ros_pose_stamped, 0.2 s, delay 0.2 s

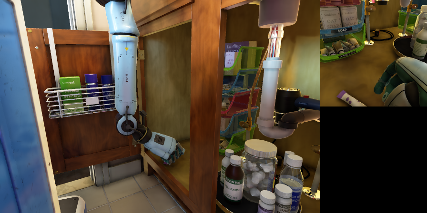R 484 -600 188, 45 -28 -85, -53 -85 0, 19, tips 20 30 128, 20 82 129, 7 52 89, -12 48 79, -26 46 71. Camera -198 -390 584, 94 -24 -24, -25 -97 -3
pose: {position: {x: 0.4842, y: -0.6002, z: 0.1879}, orientation: {x: 0.924, y: -0.267, z: 0.265, w: 0.075}}
gripper: {position: 0.0189}
thumb: {thumb_x: 0.0199, thumb_y: 0.0300, thumb_z: 0.1282}
index: {index_x: 0.0203, index_y: 0.0817, index_z: 0.1291}
middle: {middle_x: 0.0073, middle_y: 0.0518, middle_z: 0.0887}
ring: {ring_x: -0.0119, ring_y: 0.0477, ring_z: 0.0789}
little: {little_x: -0.0256, little_y: 0.0464, little_z: 0.0714}

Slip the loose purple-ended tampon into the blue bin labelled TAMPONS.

pose: {position: {x: 0.4889, y: -0.5974, z: 0.1615}, orientation: {x: 0.924, y: -0.267, z: 0.265, w: 0.075}}
gripper: {position: 0.0194}
thumb: {thumb_x: 0.0199, thumb_y: 0.0299, thumb_z: 0.1283}
index: {index_x: 0.0203, index_y: 0.0820, index_z: 0.1288}
middle: {middle_x: 0.0081, middle_y: 0.0519, middle_z: 0.0884}
ring: {ring_x: -0.0120, ring_y: 0.0476, ring_z: 0.0789}
little: {little_x: -0.0253, little_y: 0.0464, little_z: 0.0715}
